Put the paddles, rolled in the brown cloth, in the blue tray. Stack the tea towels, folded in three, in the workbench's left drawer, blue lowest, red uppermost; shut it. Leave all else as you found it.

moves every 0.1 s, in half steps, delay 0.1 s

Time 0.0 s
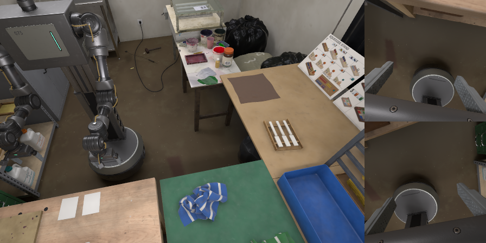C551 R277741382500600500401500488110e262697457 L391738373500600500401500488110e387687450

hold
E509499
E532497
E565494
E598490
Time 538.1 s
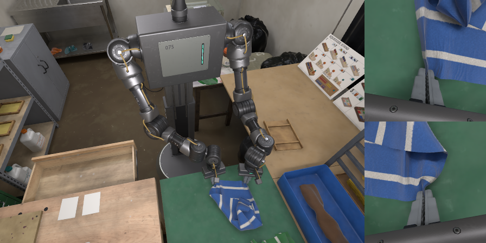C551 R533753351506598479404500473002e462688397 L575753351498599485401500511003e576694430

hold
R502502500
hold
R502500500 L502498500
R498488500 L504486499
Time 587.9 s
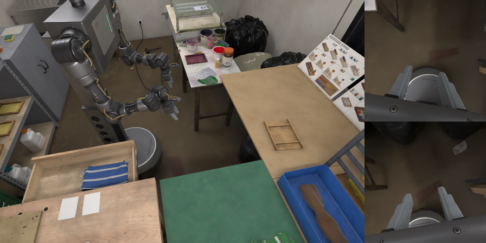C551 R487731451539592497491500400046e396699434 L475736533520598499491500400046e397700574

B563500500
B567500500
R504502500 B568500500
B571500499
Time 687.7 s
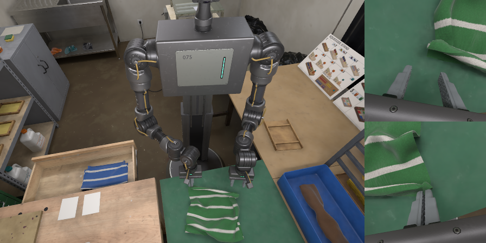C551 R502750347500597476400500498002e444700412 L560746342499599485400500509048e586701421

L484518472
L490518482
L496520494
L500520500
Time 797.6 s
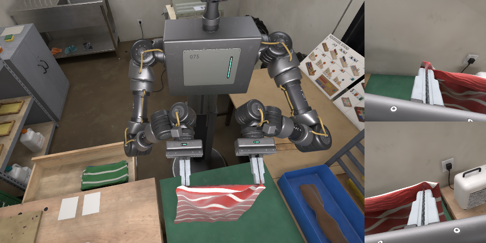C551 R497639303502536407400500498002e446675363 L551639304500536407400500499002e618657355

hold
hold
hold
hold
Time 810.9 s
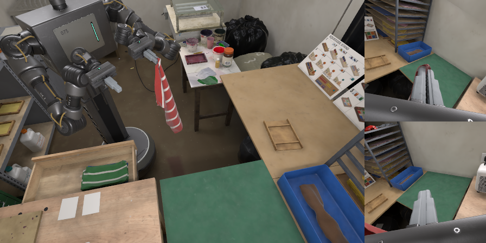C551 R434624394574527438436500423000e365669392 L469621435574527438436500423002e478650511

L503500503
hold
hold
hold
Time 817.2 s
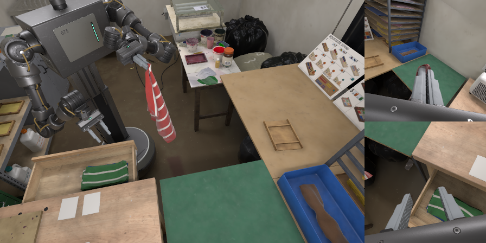C551 R400689383544582464436500423048e317692404 L461617420574527438436500423002e472644495

R491526505505500506500e484488474 L500498497
R477562506512500514500e477500498 L494496487
R475558505512500514500e480500501 L491496486
R487526500e492498499
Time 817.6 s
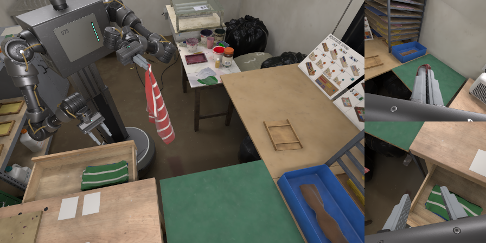C551 R398695384539586468436500423054e314691401 L461617419574527438436500423002e471643493

hold
L501500502
hold
hold
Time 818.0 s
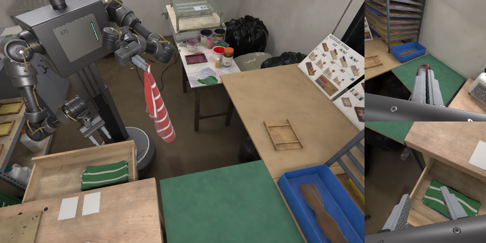C551 R396699384537588470436500423054e313690401 L460616418574527438436500423002e471643493

hold
hold
hold
hold
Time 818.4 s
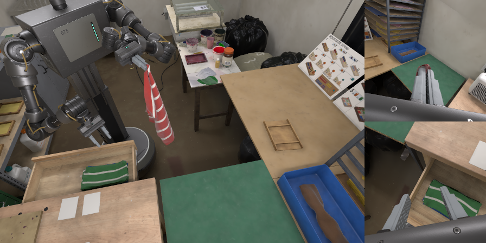C551 R396699384537588470436500423054e313690401 L460616418574527438436500423002e471643493

L500498500
hold
hold
hold
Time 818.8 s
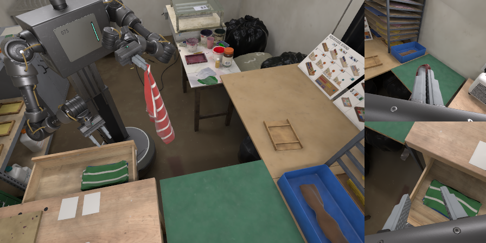C551 R396699384537588470436500423054e313690401 L460616418574527438436500423002e471643492

hold
B500500502
B500500511
B500500525
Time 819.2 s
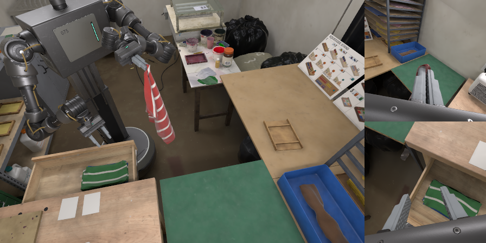C551 R397699384537588470437500423054e314690400 L461616418574527439436500423002e471643494

R503500503 L501500504 B500500539
B500500550
L505500506 B500500559
B500500566
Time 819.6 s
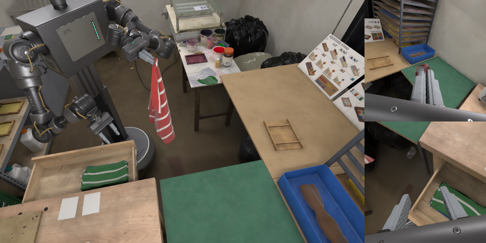C551 R412699391541588475447500415054e330690397 L471616434581527449447500415002e472643512

R501500502 B500500571
L498500501500498500500 B500500576
B500500577
R501498502 B500500575
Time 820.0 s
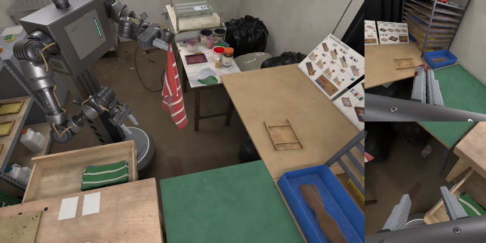C551 R432699406545588483464500407054e348690396 L482616459590527465464500407002e469643533

B500500570
B500500563
R498500498 L498498498 B500500554
R497500496 L497498496 B500500545
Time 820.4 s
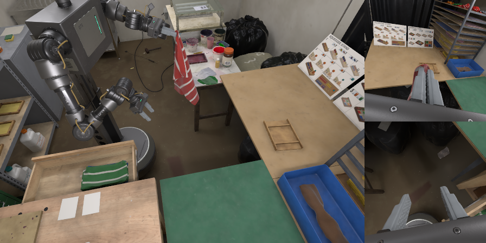C551 R452699427547588492484500401054e372690399 L490616489595527485485500401002e460643558

R498500496 B500500532
L500500496 B500500520
L500500496 B500500508
R498500496 B505500501
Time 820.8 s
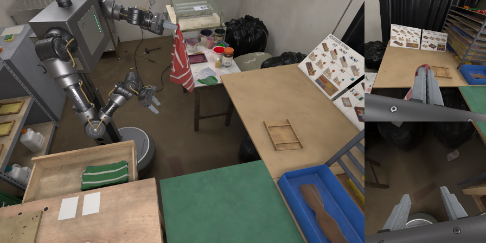C551 R459699439548588498495500400054e382690402 L490616504596527495495500400002e454643570

L498498496 B514500499
B523500499
B532500499
B540500499
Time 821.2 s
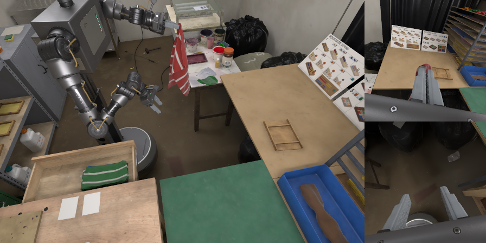C551 R464698438548588498495500400054e388690402 L494615504596527496496500400002e459642570

L510504501 B547500499
B554500499
B560500499
B563500499
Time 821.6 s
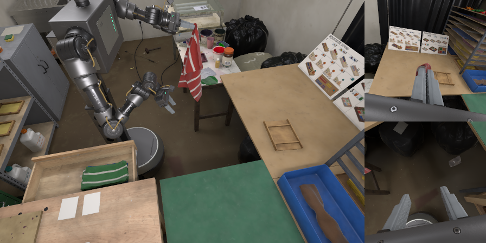C551 R488699437548588498495500400054e414690400 L518616503596527496495500400002e486642568

B568500499
B569500500
B570500500
B568500500
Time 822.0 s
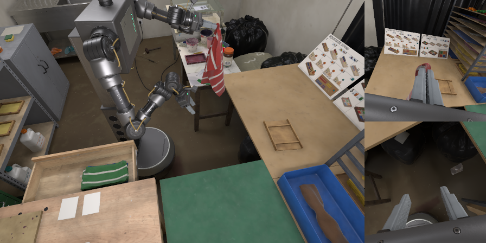C551 R517699435548588498495500400054e444690399 L548616501596527496495500400002e516642567

B566500499
B563500499
B559500499
B553500500
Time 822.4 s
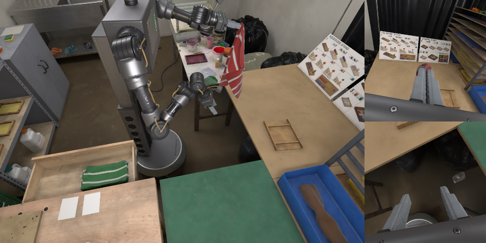C551 R542699434548588498495500400054e465690398 L574616499596527495495500400002e538642565

B546500500
B540500500
B531500500
B523500500
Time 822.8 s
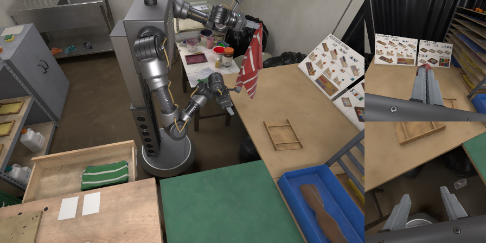C551 R565699432548588498495500400054e489690396 L597617498596527495495500400002e562642564

B513500500
B505500499
B502500496
B503500490
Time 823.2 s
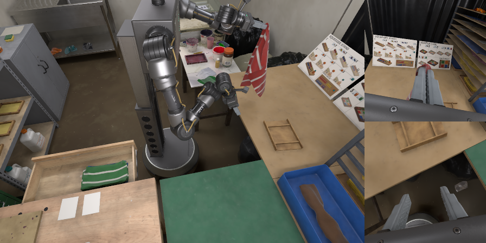C551 R570699432547588498495500400054e493690396 L602617497596527495495500400002e565642563

B506500482
B508500474
B511500467
L502500496 B514499461
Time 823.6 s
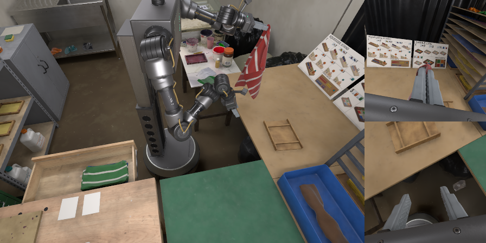C551 R568699426548588495490500401054e490690394 L603616490596527490490500401002e571642558

R498500498 B516499454
L498500498500502500500 B517499449
L500500498 B519499444
R500500498 B521499439
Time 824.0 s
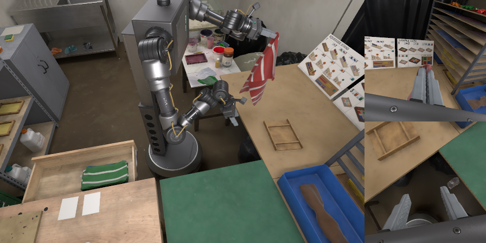C551 R563699408546588488474500403054e479691389 L607616466593527475474500403002e588643535

L501500498 B523498435
B525498430
L498500496 B526498427
B527498424
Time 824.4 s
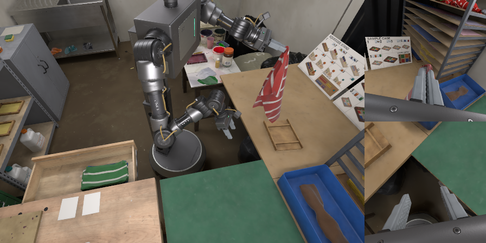C551 R554699390543588480458500409054e469691385 L608616438587527459457500410002e599643513

B527498421
B528498419
B529498418
B530497416
